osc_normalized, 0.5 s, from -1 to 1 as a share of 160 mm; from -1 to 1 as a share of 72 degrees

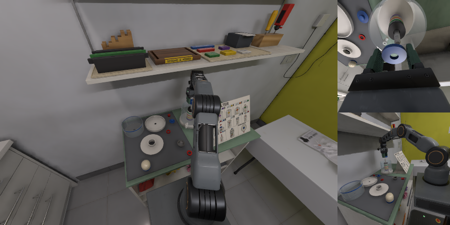R 594 -252 244, -1 1 -100, 0 -100 -1, 57. Base. Camera 18 138 745, 69 -25 -68, -33 -94 0

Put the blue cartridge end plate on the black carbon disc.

[0.070, -0.041, -0.067, 0.003, 0.004, -0.003, 0.02, 0.000, 0.000, 0.000]
